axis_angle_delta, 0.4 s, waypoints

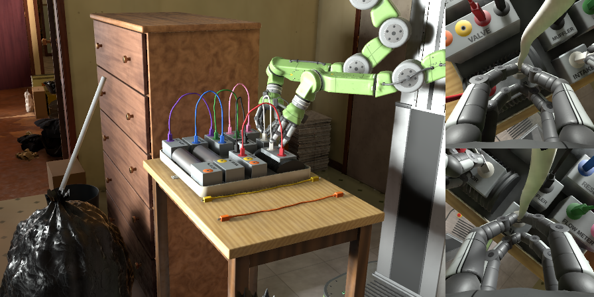R 338 -415 109, 41 23 -88, 50 -87 1, 2, tips 19 -10 146, 18 8 146, -18 6 147, -18 -4 147. L 392 -291 110, 36 -30 -88, -64 -77 0, 2, tips 19 8 146, 18 -9 146, -18 -5 147, -18 5 147. Base. Camera 1531 958 636, -56 -77 -31, -81 58 0

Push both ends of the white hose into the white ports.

right position: -0.7 -0.5 1.2; rotation: 0.99 0.16 -0.03 0.5; gripper: 1.5; thumb: -0.1 -0.6 0.1; index: 0.0 0.7 0.1; middle: 0.0 0.9 0.0; ring: 0.0 -1.1 0.0
left position: -0.6 0.6 1.1; rotation: -0.72 -0.63 0.27 0.2; gripper: 1.7; thumb: 0.0 0.9 0.0; index: 0.0 -0.7 0.0; middle: 0.0 -1.1 -0.1; ring: 0.0 1.0 -0.1
base: 0.0 0.0 0.0
